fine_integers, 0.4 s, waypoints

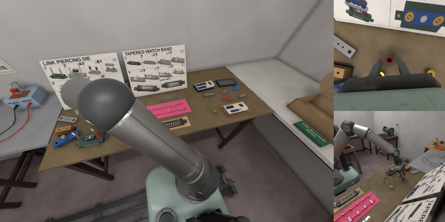R 501 456 54, 42 12 -90, 28 -96 0, 43. Base. Camera 6 133 585, 60 -14 -79, -23 -97 0
50064,45608,5397,-29697,-4315,-6851,4344,0,0,0

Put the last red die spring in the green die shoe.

50552,45788,2996,-29680,-4306,-6869,4344,-2,13,0
